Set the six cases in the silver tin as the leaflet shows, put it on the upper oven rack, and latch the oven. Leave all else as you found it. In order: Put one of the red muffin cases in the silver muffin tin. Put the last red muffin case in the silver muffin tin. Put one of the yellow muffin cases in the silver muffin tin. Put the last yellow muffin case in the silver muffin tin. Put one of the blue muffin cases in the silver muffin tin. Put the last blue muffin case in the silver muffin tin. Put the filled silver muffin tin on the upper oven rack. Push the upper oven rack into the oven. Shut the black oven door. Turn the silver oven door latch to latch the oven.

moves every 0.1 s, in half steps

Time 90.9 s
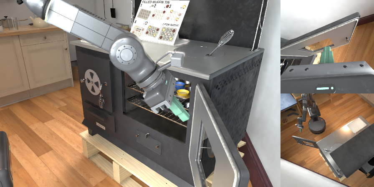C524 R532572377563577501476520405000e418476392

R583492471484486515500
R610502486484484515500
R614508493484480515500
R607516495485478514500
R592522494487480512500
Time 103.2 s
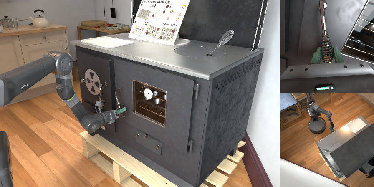C524 R474656548570500572567463435035e410566489

R466514537534500534500
R469508534529498530500
R472504529525498526500
R479500524521498521500
R483500520517500514500
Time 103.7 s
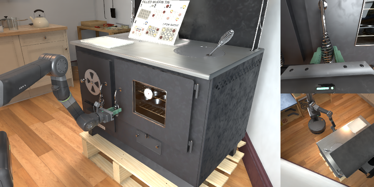C524 R467658555570500572572496430035e403570492

R488498514511500509500
R494498510506498505525
R498498506503498503500
hold
hold
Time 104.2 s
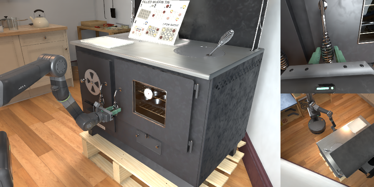C524 R466658557570500572572502430051e401570492

hold
hold
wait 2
R491498489
R480496477
R463494460
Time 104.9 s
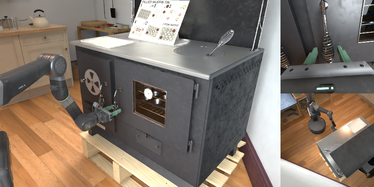C524 R464658555569500572572502431060e400569492

R449490446500500500540
R437480432500500500540
R430470424500500500540
R433468427500500500536
R444468439
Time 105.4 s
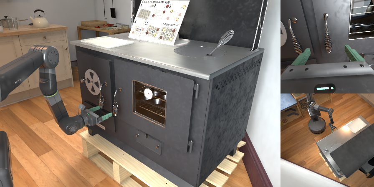C524 R447653538569501572572502431110e392560495

R460474458
R475484474
R489492485
R497496495
hold
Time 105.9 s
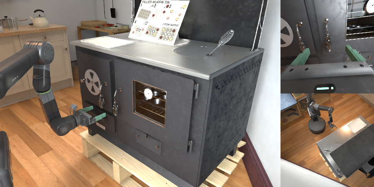C524 R441649532569501572572502431110e388556495

hold
hold
hold
hold
hold
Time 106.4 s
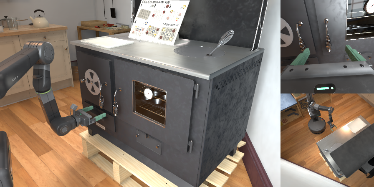C524 R441649532569500572572502431110e388556495

hold
hold
hold
hold
hold
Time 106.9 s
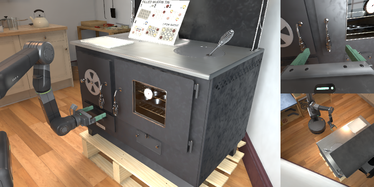C524 R441649532569500572572502431110e388556495

done
